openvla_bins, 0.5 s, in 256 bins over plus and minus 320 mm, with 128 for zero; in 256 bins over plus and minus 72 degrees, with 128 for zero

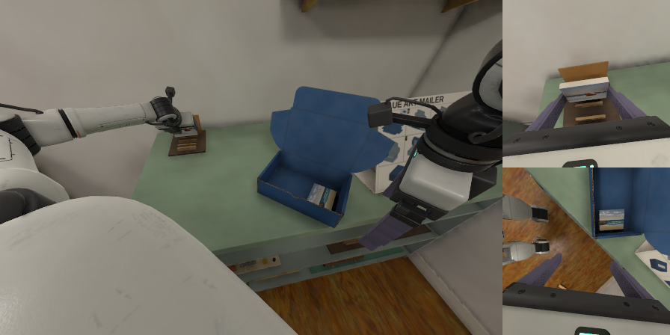R 249 92 321, 9 66 74, 68 -59 44, 120. L -301 -171 749, -16 -1 99, 98 -13 15, 101. Base. Head 39 42. Camera 460, 0 -74 -68

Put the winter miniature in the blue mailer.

128 128 128 128 128 128 238 164 124 96 101 135 96 187 128 128 128 128 128
